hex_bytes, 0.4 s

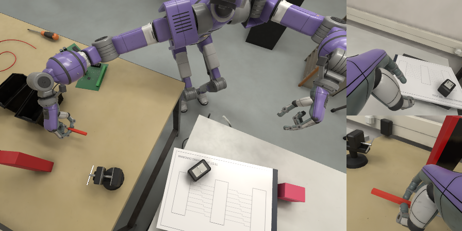R -426 771 262, 36 93 -11, -28 0 -96, 1, tips 18 34 106, 18 56 108, 6 44 66, -10 40 59. L 359 605 237, -69 71 -13, -18 0 98, 18, tips 15 -23 125, 15 -70 126, 6 -44 74, -10 -40 66. Camera 824, -1 92 39, 100 1 0

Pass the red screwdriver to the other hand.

BFF77D6A177983A738FFF8008008007FF7FB7F180180D7E280080C7F0800800800800800800D0C800800800800800800800800800800800800
